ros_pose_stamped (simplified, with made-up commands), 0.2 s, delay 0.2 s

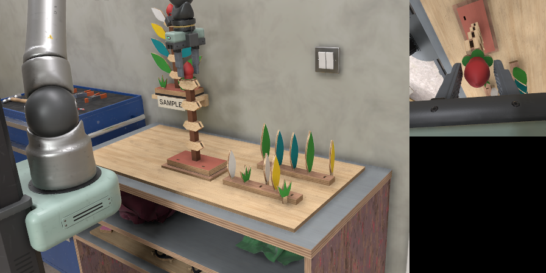R 516 26 325, 0 0 -100, 98 -22 0, 45. Base. Camera -467 -902 593, 70 63 -33, 65 -76 -8
pose: {position: {x: 0.5163, y: 0.0259, z: 0.3245}, orientation: {x: 0.780, y: 0.626, z: 0.000, w: 0.000}}
gripper: {position: 0.0446}
base: {forward: 0.0000, left: 0.0000, turn_left: 0.000}

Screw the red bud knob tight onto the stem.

pose: {position: {x: 0.5160, y: 0.0260, z: 0.3240}, orientation: {x: 0.475, y: 0.880, z: 0.000, w: -0.001}}
base: {forward: 0.0000, left: 0.0002, turn_left: 0.000}
